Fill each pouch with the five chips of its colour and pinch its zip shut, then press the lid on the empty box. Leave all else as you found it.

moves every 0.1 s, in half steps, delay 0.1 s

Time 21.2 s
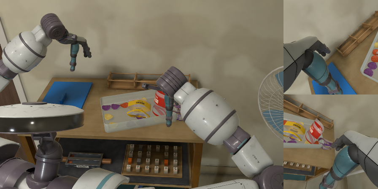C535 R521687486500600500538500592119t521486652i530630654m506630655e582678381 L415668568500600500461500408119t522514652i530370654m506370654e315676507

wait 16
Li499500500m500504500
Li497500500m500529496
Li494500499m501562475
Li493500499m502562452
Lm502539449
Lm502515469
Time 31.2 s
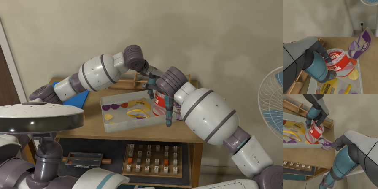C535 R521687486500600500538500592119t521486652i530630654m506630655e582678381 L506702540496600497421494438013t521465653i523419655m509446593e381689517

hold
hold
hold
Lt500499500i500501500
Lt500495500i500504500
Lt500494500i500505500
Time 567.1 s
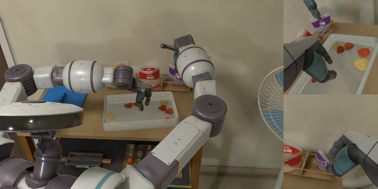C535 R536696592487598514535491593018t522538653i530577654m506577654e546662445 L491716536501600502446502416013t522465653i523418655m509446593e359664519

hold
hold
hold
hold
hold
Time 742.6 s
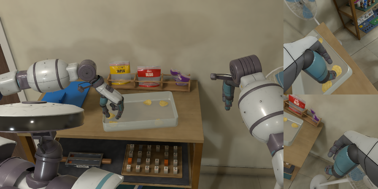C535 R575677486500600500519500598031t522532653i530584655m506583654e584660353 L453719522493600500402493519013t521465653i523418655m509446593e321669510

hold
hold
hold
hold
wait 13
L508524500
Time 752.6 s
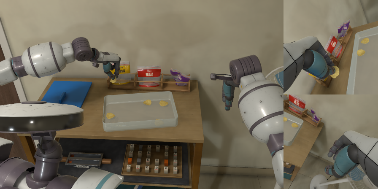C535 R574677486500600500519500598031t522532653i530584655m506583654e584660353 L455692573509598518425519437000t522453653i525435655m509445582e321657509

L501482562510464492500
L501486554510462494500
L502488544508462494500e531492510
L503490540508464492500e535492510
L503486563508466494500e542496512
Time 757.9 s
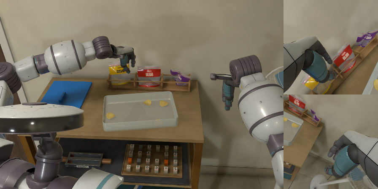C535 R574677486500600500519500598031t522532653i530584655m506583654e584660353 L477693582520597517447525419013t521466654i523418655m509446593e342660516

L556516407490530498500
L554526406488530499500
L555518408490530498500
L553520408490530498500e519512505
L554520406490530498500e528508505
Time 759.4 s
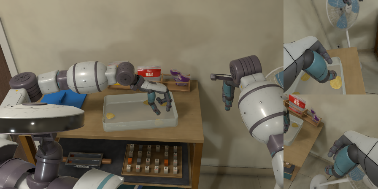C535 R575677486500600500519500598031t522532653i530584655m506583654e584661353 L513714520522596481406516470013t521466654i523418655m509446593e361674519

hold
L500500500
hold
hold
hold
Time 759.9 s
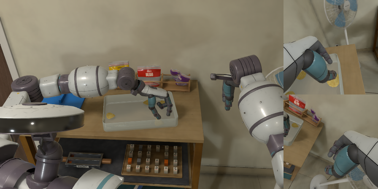C535 R574677486500600500519500598031t522532653i530584655m506583654e584661353 L513718520522595480406516471013t521466654i523418655m509446593e362678519

hold
hold
hold
hold
hold
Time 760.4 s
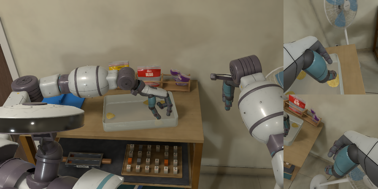C535 R574677486500600500519500598031t522532653i530584655m506583654e584661353 L513718520522595480406516471013t521466654i523418655m509446593e362678519

hold
hold
hold
hold
hold
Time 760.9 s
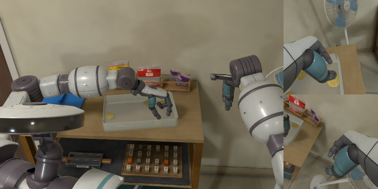C535 R574677486500600500519500598031t522532653i530584655m506583654e584661353 L513718520522595480406516471013t521466654i523418655m509446593e362678519

hold
hold
hold
hold
hold
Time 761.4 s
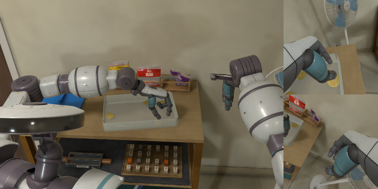C535 R574677486500600500519500598031t522532653i530584655m506583654e584661353 L513718520522595480406516471013t521466654i523418655m509446593e362678519

L506524501
L510546500e509518498
L508548500
L503528503
L492516506
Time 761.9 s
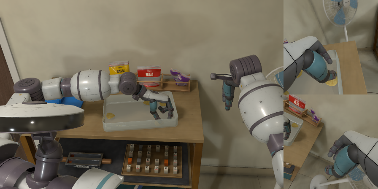C535 R575677486500600500519500598031t522532653i530584655m506583654e584660353 L515726520522595480406516471013t521466654i523418655m509446593e363681519

L484504515
L481504520t499501500
L483502519
L489502512
L497498505
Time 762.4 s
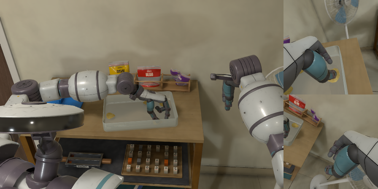C535 R574677486500600500519500598031t522532653i530584655m506583654e584660353 L511727524522595480406516471011t522464653i523418655m509446593e360683519

L500472502t499503500
L500450500t499502500e501472502
L500458500e500472502
L500484500t500499500
hold
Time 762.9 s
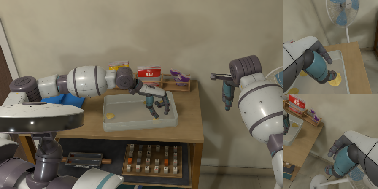C535 R574677486500600500519500598031t522532653i530584655m506583654e584660353 L511720524522595480406516471014t521466653i523418655m509446593e360679519

hold
hold
hold
hold
hold
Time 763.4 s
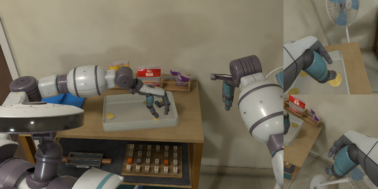C535 R574677486500600500519500598031t522532653i530584655m506583654e584660353 L511720524522595480406516471013t521465653i523418655m509446593e360679519

hold
hold
hold
hold
hold
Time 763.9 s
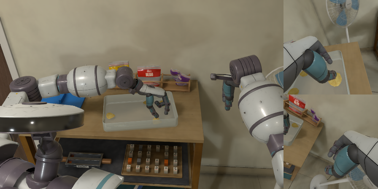C535 R574677486500600500519500598031t522532653i530584655m506583654e584660353 L511720524522595480406516471013t521465653i523418655m509446593e360679519

hold
hold
hold
hold
hold
hold
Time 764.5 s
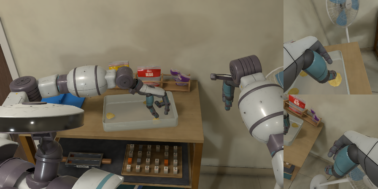C535 R574677486500600500519500598031t522532653i530584655m506583654e584660353 L511720524522595480406516471013t521465653i523418655m509446593e360679519

hold
hold
L498500500500488502500
L496500501499474506500
L494498501498466508500
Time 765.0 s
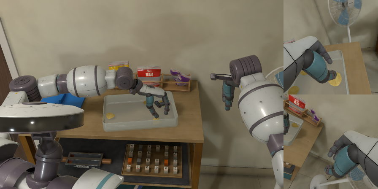C535 R575677486500600500519500598031t522532653i530584655m506583654e584660353 L511720525522596481407515465013t521465653i523418655m509446593e360678519

L494500501498464508500
L496498499498464508500
L496500499498464508500e512476501
L494500501498464508500
L494498501498464508500
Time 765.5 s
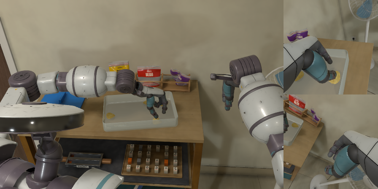C535 R574677486500600500519500598031t522532653i530584655m506583654e584660353 L509720525521597485423507436013t521465653i523418655m509446593e361672519

L494498501498464510500
L496498501500464510500e533478500
L496500499500464510500
L496500499498464510500
L496500501498464508500e540478497
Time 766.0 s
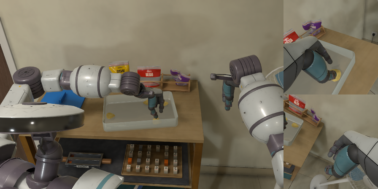C535 R575677486500600500519500598031t522532653i530584655m506583654e584660353 L507720525518598490449501414013t521465653i523418655m509446593e367667519

L496498501500464508500
L496498501500464510500
L496502501498464510500
L496500501498464510500
L496500501498464510500e549484493
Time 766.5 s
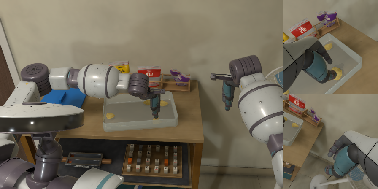C535 R575677486500600500519500598031t522532653i530584655m506583654e584660353 L506719526514599493481496402013t521465653i523418655m509446593e376663519

L496500499498464510500
L496500499498464510500
L496498501498464510500
L496500501498464510500e550490490
L496500501498464510500
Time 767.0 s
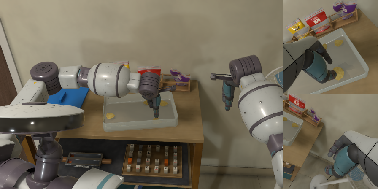C535 R574677486500600500519500598031t522532653i530584655m506583654e584660353 L504719526509599495515494401013t521465653i523418655m509446593e388661517

L496500499498464510500e546476487
L498502501498468510500e539458485
L498498501498474508500e537456484
L498498500499484504500
hold
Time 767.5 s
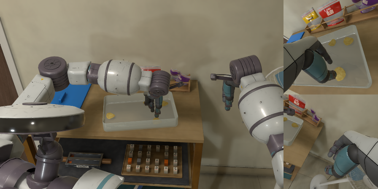C535 R575677486500600500519500598031t522532653i530584655m506583654e584661353 L503719527503600495543494410013t521465653i523418655m509446593e398654514

hold
hold
hold
hold
hold
hold
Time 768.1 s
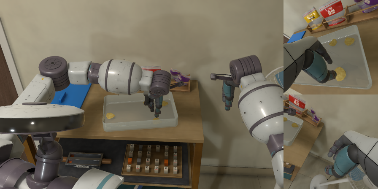C535 R574677486500600500519500598031t522532653i530584655m506583654e584660353 L503719526503600495544494410013t521465653i523418655m509446593e399653513

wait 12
L507524498
L512546493e517518498
L510550494
L504532499
L500518500
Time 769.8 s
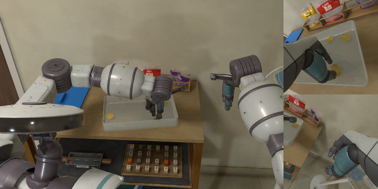C535 R575677486500600500519500598031t522532653i530584655m506583654e584660353 L505726525503600495544494410013t521465653i523418655m509446593e401656513

hold
hold
hold
hold
hold
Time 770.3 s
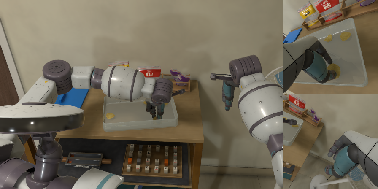C535 R574677486500600500519500598031t522532653i530584655m506583654e584660353 L505728525503600495544494410013t521465653i523419655m509446593e402658513

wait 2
L500502498503500503500t500498500i500502500
L503500495507500504500t500495500i500505500
L504500493505500503500
L503500495t500496500i501505500
L501500496t500496500i501505500
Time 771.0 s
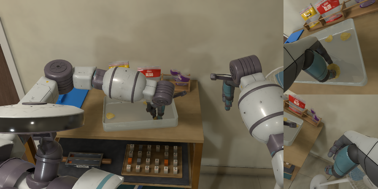C535 R575677486500600500519500598031t522532653i530584655m506583654e584660353 L505728525501600498544498410007t522461653i523422655m509446593e403657513

L501500496t500496500i501505500
L503500495t500496500i501505500
L503500495t499496500i500505500
L503500495t500496500i500505500
Lt500495500i500506500
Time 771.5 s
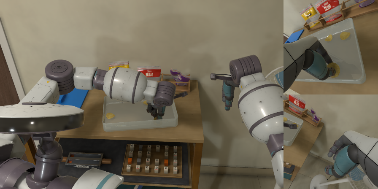C535 R574677486500600500519500598031t522532653i530584655m506583654e584660353 L506728524501600498544498410000t521456653i525429655m509446593e404657512

L500498498t500498499i500503499
Lt500496498i501506497m500500497
L500498500m500501496
L500498500t501495498i501502498m500501496
L500494500t501496499m500500496
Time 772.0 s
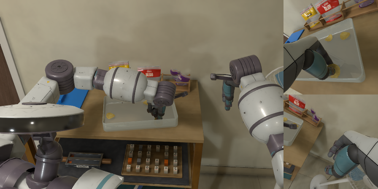C535 R574677486500600500519500598031t522532653i530584655m506583654e584660353 L506728523501600498544498410000t521454653i525434655m509446590e405657512

L500492502m500500496
L499484506
L496474509t501498500i500503499m500500496
L496454509e491458496
L497434505i500503499m500499498e495426486
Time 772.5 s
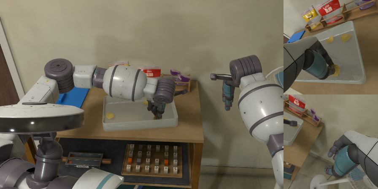C535 R575677486500600500519500598031t522532653i530584655m506583654e584660353 L506724524501600498544498410000t521452652i525433654m509446585e404655512

L500418502t501497499m500499499e494422484
L500416500
L500446500
L500484500
hold
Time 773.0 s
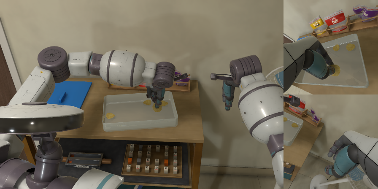C535 R574677486500600500519500598031t522532653i530584655m506583654e584660353 L505706525501600498544498410000t521452652i525433654m509445582e402640509

hold
L482490533504500501500
L463476567507500504500
L452470587509500504500e457480506
L449470592511500505500e458476504
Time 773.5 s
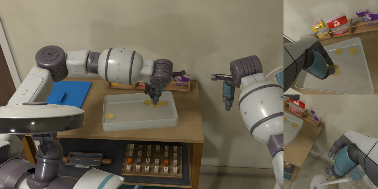C535 R575677486500600500519500598031t522532653i530584655m506583654e584660353 L502703532500600501544501410000t521452652i525433654m509445582e399639510

L449468592511500505500e460480505
L449468592511500505500e460484505
L449470592511500505500e462486503
L451470593511500505500e467488502
L449468592513500505500e469486501
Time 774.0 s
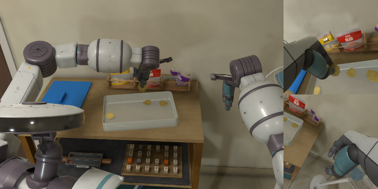C535 R575677486500600500519500598031t522532653i530584655m506583654e584660353 L488695557495599510544511411000t522452652i525433654m509445582e388634511

L449468592513500505500e473490502
L449468592513500505500e475494502
L451470593513500505500e475492500
L451470593515500506500e479496501
L451470593515502506500e483498502
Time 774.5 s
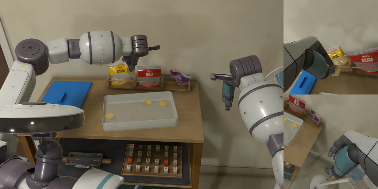C535 R574677486500600500519500598031t522532653i530584655m506583654e584660353 L473686583490597520543523413000t522452652i525433654m509445582e381632511

L451474593513502505500e485502503
L448476594511500505500e489500502
L448482596509500504500
L451488593510500502500
L462514571508500502500
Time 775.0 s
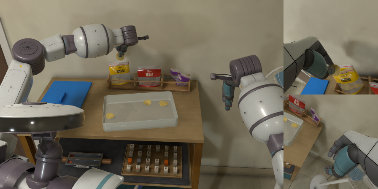C535 R574677486500600500519500598031t522532653i530584655m506583654e584660353 L459679609485594530542533415000t522452652i525433654m509445582e378632512

L476536548508502502500
L490550522e496520507
L497550505
L502548499
L500546498
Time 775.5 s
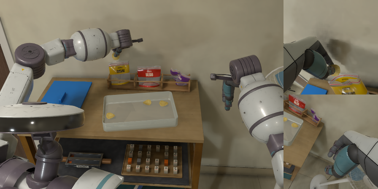C535 R574677486500600500519500598031t522532653i530584655m506583654e584660353 L453688621484593534540537417000t522452652i525433654m509445582e377638514

L500530500
hold
hold
hold
L500500500
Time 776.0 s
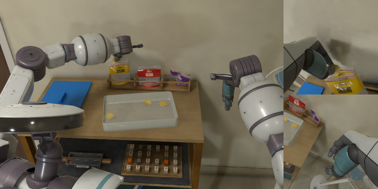C535 R574677486500600500519500598031t522532653i530584655m506583654e584660353 L453694621484593534541538417000t522452652i525433654m509445582e376642515

hold
hold
L500502500
hold
hold
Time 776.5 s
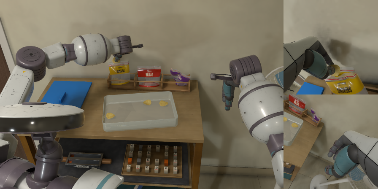C535 R574677486500600500519500598031t522532653i530584655m506583654e584660353 L453694621484593534541538417000t522452652i525433654m509445582e377642515

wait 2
Lt500499500i500502500
Lt499500500i500501500
Lt500501500i500499500
hold
Lt501501500i500498500
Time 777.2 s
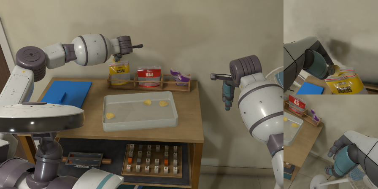C535 R574677486500600500519500598031t522532653i530584655m506583654e584660353 L453694621484593534541538417000t521453653i525433655m509445582e377642515

Lt501502500i500498500
Lt500505500i499495500m500500501
Lt500509500i499490500m500501505
Lt500509500i499489500m500500503
Li499492500m500500503
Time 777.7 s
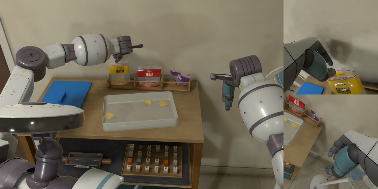C535 R574677486500600500519500598031t522532653i530584655m506583654e584660353 L453694621484593534541538417005t521460653i524425654m509446585e377642515

Lm500500503
Lt500502501
Lm500500503
Lm499500503
hold
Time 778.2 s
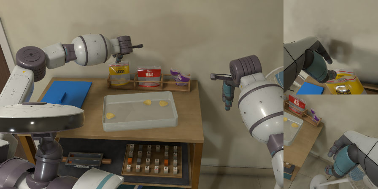C535 R574677486500600500519500598031t522532653i530584655m506583654e584660353 L453694621484593534541538417013t521466653i523419654m509446589e377642515

Lm500500503
L501486496
L498464489498502500500e493474494
L498456483496510501500
L497472479493524502500
